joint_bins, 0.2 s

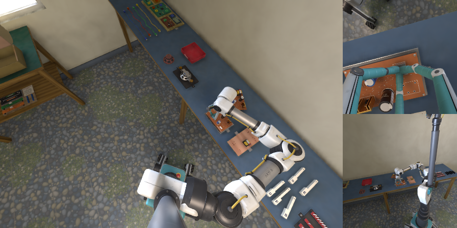R joints 86 44 -90 113 82 -87 63, 562 -150 36, 0 0 -100, 99 11 0, 0, tips 0 -7 196, 4 2 196, -4 2 196. Torso joints 289. Base. Camera 100 11 1009, 36 12 -93, 32 -95 0

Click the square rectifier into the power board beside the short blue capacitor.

132 129 131 131 132 124 129 21 128 129 127 127 128 128 128 128 128 128 128 128 128
